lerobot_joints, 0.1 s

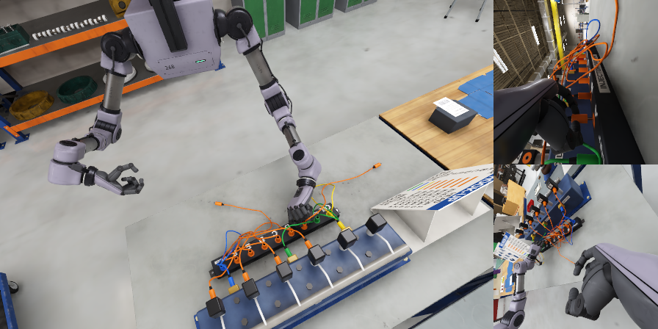R joints 20 31 108 92 -100 69, 455 -201 273, -48 86 -18, 67 23 -71, 12, tips 16 27 108, 23 65 109, 5 43 74, -11 40 66, -27 38 59. L joints 14 19 78 79 -31 -118, 654 328 66, 84 16 -51, -37 87 -33, 3, tips 14 -33 109, 22 -56 110, 5 -45 62, -12 -43 55, -28 -40 50. Torso joints 500. Base. Camera 976 189 893, -61 -3 -79, 12 98 -13
{"right_j1.pos": 20.1, "right_j2.pos": 31.4, "right_j3.pos": 107.6, "right_j4.pos": 91.6, "right_j5.pos": -100.3, "right_j6.pos": 68.9, "right_grip.pos": 13, "right_thumb_x.pos": 15.6, "right_thumb_y.pos": 27.1, "right_thumb_z.pos": 108.4, "right_index_x.pos": 22.5, "right_index_y.pos": 65.0, "right_index_z.pos": 109.4, "right_middle_x.pos": 5.0, "right_middle_y.pos": 43.3, "right_middle_z.pos": 74.0, "right_ring_x.pos": -11.3, "right_ring_y.pos": 39.8, "right_ring_z.pos": 66.3, "right_little_x.pos": -27.1, "right_little_y.pos": 37.8, "right_little_z.pos": 59.5, "left_j1.pos": 14.2, "left_j2.pos": 18.7, "left_j3.pos": 77.8, "left_j4.pos": 79.2, "left_j5.pos": -31.3, "left_j6.pos": -117.6, "left_grip.pos": 3, "left_thumb_x.pos": 13.7, "left_thumb_y.pos": -32.9, "left_thumb_z.pos": 108.7, "left_index_x.pos": 21.7, "left_index_y.pos": -55.9, "left_index_z.pos": 109.7, "left_middle_x.pos": 5.0, "left_middle_y.pos": -44.9, "left_middle_z.pos": 62.4, "left_ring_x.pos": -11.8, "left_ring_y.pos": -43.0, "left_ring_z.pos": 55.2, "left_little_x.pos": -27.8, "left_little_y.pos": -40.3, "left_little_z.pos": 50.4, "t1.pos": 500.1, "forward.pos": 0.0, "left.pos": 0.0, "turn_left.pos": 0.0}

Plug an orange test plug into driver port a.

{"right_j1.pos": 20.1, "right_j2.pos": 31.5, "right_j3.pos": 107.6, "right_j4.pos": 91.7, "right_j5.pos": -100.3, "right_j6.pos": 68.9, "right_grip.pos": 13, "right_thumb_x.pos": 15.3, "right_thumb_y.pos": 26.6, "right_thumb_z.pos": 107.9, "right_index_x.pos": 22.6, "right_index_y.pos": 65.0, "right_index_z.pos": 109.4, "right_middle_x.pos": 5.0, "right_middle_y.pos": 43.3, "right_middle_z.pos": 74.1, "right_ring_x.pos": -11.4, "right_ring_y.pos": 39.9, "right_ring_z.pos": 66.9, "right_little_x.pos": -27.1, "right_little_y.pos": 37.8, "right_little_z.pos": 59.6, "left_j1.pos": 14.3, "left_j2.pos": 19.7, "left_j3.pos": 75.2, "left_j4.pos": 88.3, "left_j5.pos": -31.0, "left_j6.pos": -123.3, "left_grip.pos": 0, "left_thumb_x.pos": 16.7, "left_thumb_y.pos": -43.9, "left_thumb_z.pos": 103.7, "left_index_x.pos": 20.7, "left_index_y.pos": -45.9, "left_index_z.pos": 103.7, "left_middle_x.pos": 5.0, "left_middle_y.pos": -45.0, "left_middle_z.pos": 62.4, "left_ring_x.pos": -11.6, "left_ring_y.pos": -42.3, "left_ring_z.pos": 55.4, "left_little_x.pos": -27.4, "left_little_y.pos": -39.7, "left_little_z.pos": 50.6, "t1.pos": 500.1, "forward.pos": -0.2, "left.pos": 0.0, "turn_left.pos": 0.0}
